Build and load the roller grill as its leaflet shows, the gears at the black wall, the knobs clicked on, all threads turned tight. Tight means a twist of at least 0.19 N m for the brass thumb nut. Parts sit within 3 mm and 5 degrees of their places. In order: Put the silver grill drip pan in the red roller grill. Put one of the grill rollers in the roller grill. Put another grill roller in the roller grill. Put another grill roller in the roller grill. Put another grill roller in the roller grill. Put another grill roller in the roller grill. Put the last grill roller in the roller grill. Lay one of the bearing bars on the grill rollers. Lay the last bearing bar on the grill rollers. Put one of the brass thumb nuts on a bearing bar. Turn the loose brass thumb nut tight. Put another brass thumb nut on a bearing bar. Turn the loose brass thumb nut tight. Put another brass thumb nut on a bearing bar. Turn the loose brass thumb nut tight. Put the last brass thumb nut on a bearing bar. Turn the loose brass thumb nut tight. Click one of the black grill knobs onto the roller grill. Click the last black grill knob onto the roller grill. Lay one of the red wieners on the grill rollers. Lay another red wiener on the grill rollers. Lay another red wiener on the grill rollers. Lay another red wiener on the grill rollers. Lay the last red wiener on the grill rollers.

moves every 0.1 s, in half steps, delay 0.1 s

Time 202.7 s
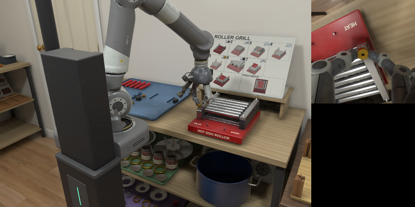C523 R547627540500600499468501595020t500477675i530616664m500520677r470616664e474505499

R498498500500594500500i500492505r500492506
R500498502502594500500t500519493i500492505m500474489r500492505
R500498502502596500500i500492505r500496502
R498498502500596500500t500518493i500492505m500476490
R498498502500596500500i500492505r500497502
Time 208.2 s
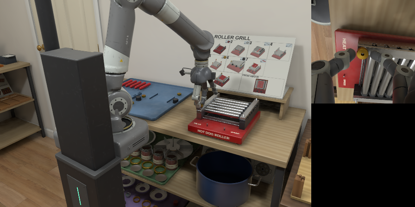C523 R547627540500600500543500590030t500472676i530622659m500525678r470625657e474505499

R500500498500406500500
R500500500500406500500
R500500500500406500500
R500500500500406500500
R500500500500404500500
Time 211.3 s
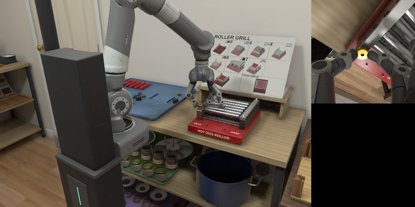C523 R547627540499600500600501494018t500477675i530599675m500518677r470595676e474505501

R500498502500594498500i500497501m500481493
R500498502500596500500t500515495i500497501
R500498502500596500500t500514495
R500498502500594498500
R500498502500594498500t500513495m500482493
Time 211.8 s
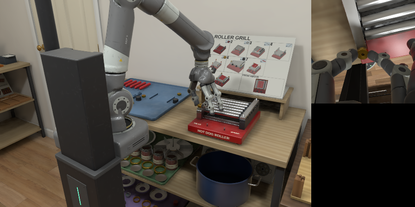C523 R546627540499600499556500417018t500477675i530595676m500519677r470594676e473505501

R502498500502596500500t500512496m500483493
R502498500502596500500t500511496m500484494
R500498500500594500500
R500498500500594500500t500511496m500485494
R500498500500596500500
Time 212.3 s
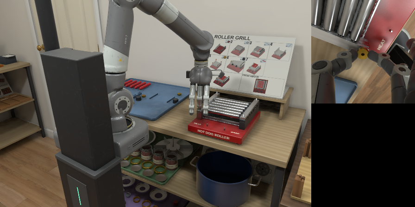C523 R546627540500600500468500405019t500477675i530594676m500519677r470594676e473505502

R500498500500596498500t500510496
R500498500500594500500m500486495
R500498500500576500500
R500498500500538500500
R500498500500510500500
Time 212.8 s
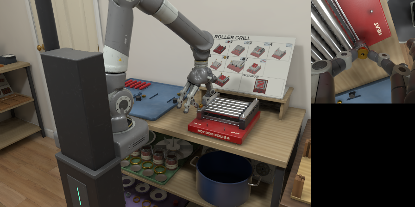C523 R546627540500600500406500465019t500477675i530594676m500519677r470594676e472505502

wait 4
R500498498
R500496498
hold
hold
R500498498500498500500t500509497m500488496
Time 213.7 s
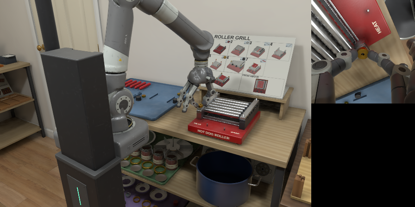C523 R546627540500600500406500466019t500477675i530594676m500519677r470594676e472505502

R500498498500494500500t500503499m500495499
R500498498500484500500t500499500m500501500
R500498498500470500500t500498500m500502500
R500498498500442500500t500497500m500503500
R500498500500416500500
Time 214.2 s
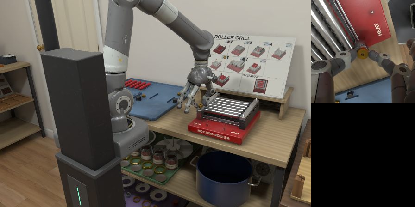C523 R546627540500600500414500449023t500475676i530594676m500521678r470594676e472505502

R500500500500406500500
R502500500500404500500
R502500500500404500500i500514493m500502500r500514493
R500500500500406500500i500520489r500520489
R500500500500406500500i500522486m500502500r500522487
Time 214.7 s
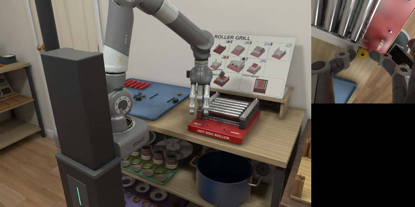C523 R546627540500600499495499400028t500473676i530605671m500524678r470605671e473505501

R502500500500404500500t500499500i500516489r500516489
R502500500500404502500i500512491m500501500r500511491
R500500500500406502500i500507494r500507494
R500500500502406500500i500503497
R500500502502404500500i500501499
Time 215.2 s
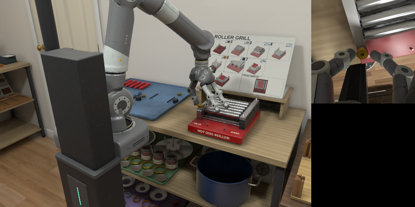C523 R547627540500600500570500429030t500472676i530623659m500525678r470623659e473505501

R500500502500404500500i500505496r500501499
R500500500498406500500i500505496
R500500500500406500500i500503497
R500500500500406500500
R500500500500406500500i500501499e507500492
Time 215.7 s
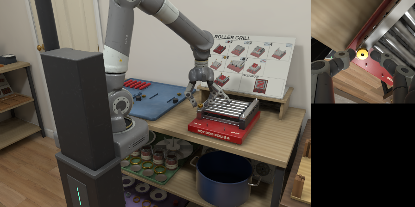C523 R547627540500600500599500512030t500472676i530624658m500525678r470624657e473505501

R498498502500404502500i500503497
R500498500500406502500
R500500502500406500500i500503497
R500500500500404500500
R500500498500404500500
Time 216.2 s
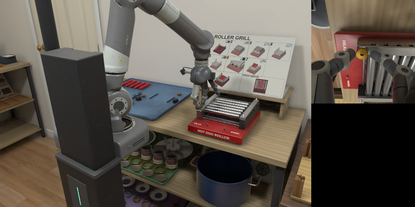C523 R547627541500600500551500586030t500472676i530623659m500525678r470624657e474505499

R498500500500406500500
R498500500500406500500
R500500498500406500500
R500500498500406500500
R500500500500406500500
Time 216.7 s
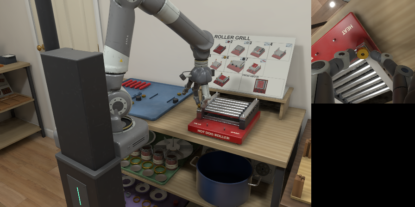C523 R546627540500600500462500593030t500472676i530622659m500525678r470624657e474505499

R500500500500404500500
R500500500500416500500
R498500500500454500500
hold
R500500500
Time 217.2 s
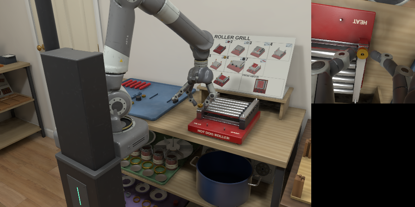C523 R546627540500600500413500549030t500472676i530622659m500525678r470624657e474505498

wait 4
R500502500
hold
R500500500
hold
Rt500501500i500502498m500499500
Rt500505500m500495500
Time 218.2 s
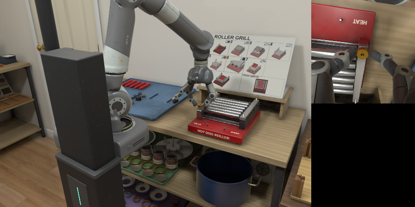C523 R546627540500600500413500550030t500472676i530622659m500525678r470624657e474505498

R500500502500504500500
R500500502500514500500
R500500500500524500500t500504499i500502498m500494498r500499501
R500500500500548500500t500510496i500499501m500486494r500493506
R500500500500576500500t500514494i500495504m500480491
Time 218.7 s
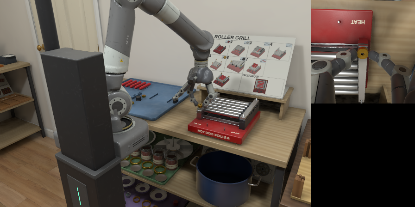C523 R546627540500600500426500567020t500476676i530620661m500520677r470623658e474505499

R500500500500592500500t500513495i500492506m500481492r500492506
R500498500500596500500t500514495i500492506m500479492r500492506
R500498502500596500500t500515494i500492506m500477490r500492506
R500498502500596500500t500517494i500492505m500476490r500492505
R500498500500594500500t500516494m500477490r500492505
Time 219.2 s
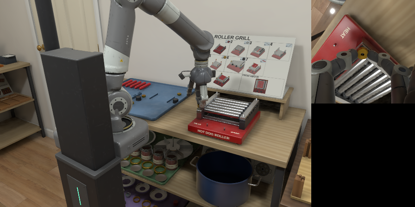C523 R547627540500600500499500600018t500477675i530611668m500519677r470612667e474505499

R500498500500594500500i500497502m500478491r500492505
R500498502500596500500t500515494i500495503m500479491r500492505
R500498502500596500500t500515495m500480492r500492505
R500498500500594500500t500514495i500497501r500494503
R500498502500594498500i500498501m500481492
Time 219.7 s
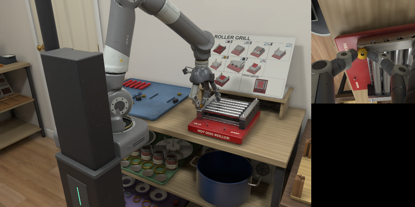C523 R547627540499600500578501562018t500477675i530602673m500518677r470600674e474505500

R500498502500596498500i500498501
R500498502500594500500i500496502m500482493r500498501
R500498500502594500500i500497501r500497501
R500498502502596498500
R500498502500596498500t500513495i500498501
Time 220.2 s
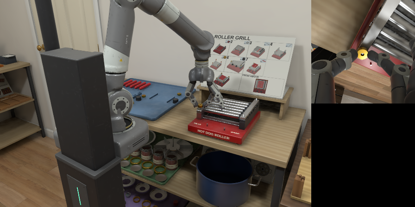C523 R547627540500600500594500467019t500477675i530598675m500519677r470595676e473505501

R500498502500594500500i500497501m500482493
R500498502500594500500
R500498502500596500500
R500498502500596500500
R500498500500594498500t500511496i500499500m500483493
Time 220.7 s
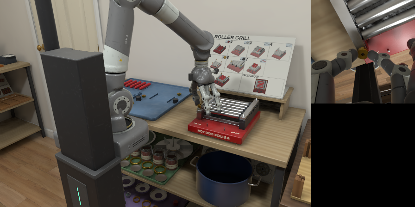C523 R546627540499600500531500405019t500477675i530595676m500519677r470594676e473505501

R500498500500594498500
R500498500500596500500
R500498500500596500500
R500498500500594500500
R500498500500594498500
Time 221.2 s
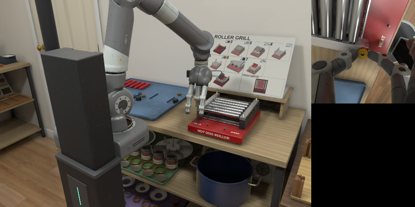C523 R546627540500600500452500413019t500477675i530594676m500519677r470595676e473505502

R500498500500596498500
R500498500500592500500
R500498500500558500500
R500498500500520500500
hold
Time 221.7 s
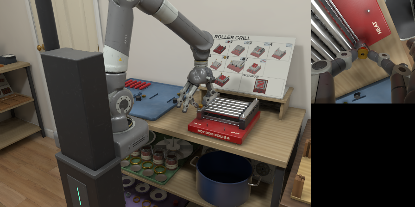C523 R546627540500600500406500466019t500477675i530594676m500519677r470595676e472505502

hold
hold
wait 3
R500496498500498500500t500506498m500491497
R500496498500494500500t500501500m500499500
R500498498500484500500t500499500m500501500
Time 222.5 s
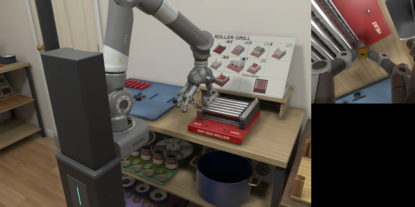C523 R546627540500600500406500465019t500477675i530594676m500519677r470595676e472505502

R500498500500470500500t500498500m500503500
R500498500500442500500t500497500
R500500500500418500500
R500500498500406500500i500502499m500502500r500502499
R502500498500404500500t500500499
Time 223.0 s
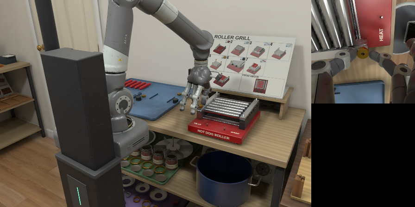C523 R546627540500600500436500423026t500474676i530594676m500523678r470595676e472505502

R502500500500404500500i500511495m500502500r500511494
R502500500500406500500t500499500i500516491r500519489
R500500500500406502500i500521488r500520488
R500500500500404502500i500519487m500501500r500518488
R500500500500404500500r500511492
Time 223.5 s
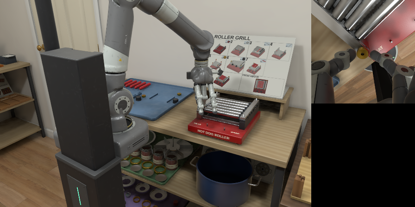C523 R546627540500600500523500403028t500473675i530614665m500525678r470614665e473505501

R500500502500406500500i500506494r500507494
R500500500500406500500i500503497r500504496
R502500500500404500500i500503497
R500500500500404500500i500506495
R500500502500406500500
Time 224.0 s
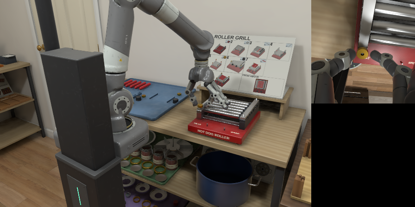C523 R547627540500600500591500459029t500473675i530618663m500525678r470624657e473505501

R500500502500406502500
R500498502500406502500e507500492
R500500500500406500500
R500500498500406500500
R498500500500404500500
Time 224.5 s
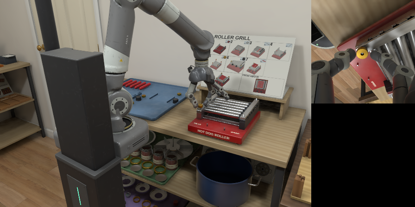C523 R547627540500600500588500547029t500473675i530624657m500525678r470624657e474505500

R500500500500406500500
R500500500500406500500
R500500502500404500500
R500500500500404500500
R498500500500406500500
